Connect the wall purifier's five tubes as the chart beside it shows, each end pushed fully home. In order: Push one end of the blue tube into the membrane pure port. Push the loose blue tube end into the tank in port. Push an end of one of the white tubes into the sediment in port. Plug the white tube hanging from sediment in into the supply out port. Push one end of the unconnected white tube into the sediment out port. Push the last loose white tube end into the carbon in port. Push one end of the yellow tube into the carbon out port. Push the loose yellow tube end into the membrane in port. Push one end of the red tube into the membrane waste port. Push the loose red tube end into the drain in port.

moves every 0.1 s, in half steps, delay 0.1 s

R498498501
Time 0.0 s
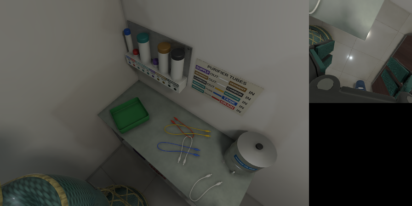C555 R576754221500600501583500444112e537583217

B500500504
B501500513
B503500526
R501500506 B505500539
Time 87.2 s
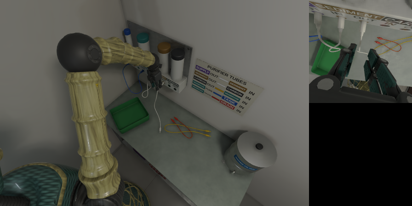C555 R491699427506600505560500420030e441565344

R497502479497538503500
R496500476497536503500
R495502474497536503500
R496506476500538504500
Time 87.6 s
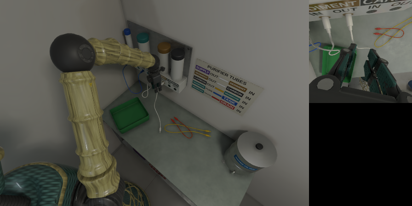C555 R490700422504600501536500407030e435566344

R498510477500538504500
R498512475500536504500
R497514473499536503500
R497516473499536503500
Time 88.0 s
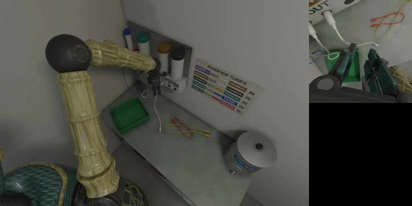C555 R490703416501600501508500400030e432567345

R498520475500536504500
R499526474500538504500
R501528473500538504500
R500532471502536504500
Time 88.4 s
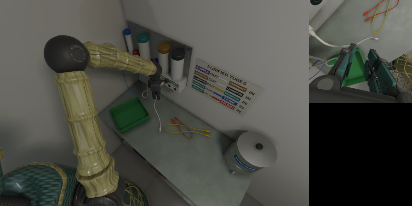C555 R490708411498600500481500402030e430568347

R499534472502536504500
R500542470502536504500
R502546471502536504500
R502550471502538504500
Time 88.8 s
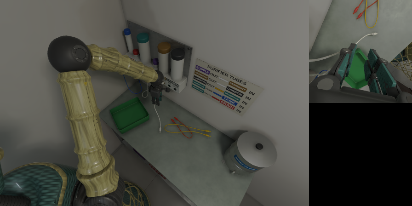C555 R490717405496600502455500411030e432571349

R503550472503538503500
R501552473503536503500
R500552476503536503500e517520523
R501554478503536503500e519522522
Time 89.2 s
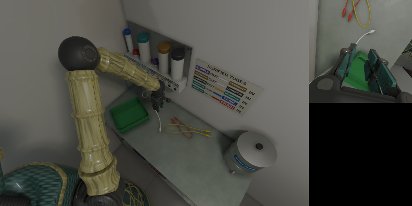C555 R490728399494600506432500427030e436574354

R500554480503536501500e529520520
R500554480503538501500
R502552479503538503500
R500554480503536503500
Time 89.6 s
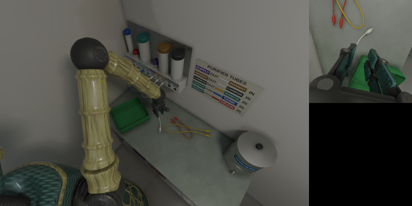C555 R491740395495599510414500449030e444578358

R502554484503536501500
R502554484504536500500
R500554485504536500500
R500554485504538500500e588522501
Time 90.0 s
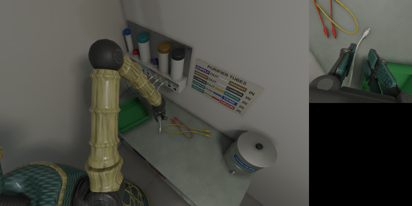C555 R491752392497599513403500474030e458583360

R501554487504536500500e587526499
R499548487504532500500e570528504
R499544487503530501500e513534525
R498540490503528501500e455542546
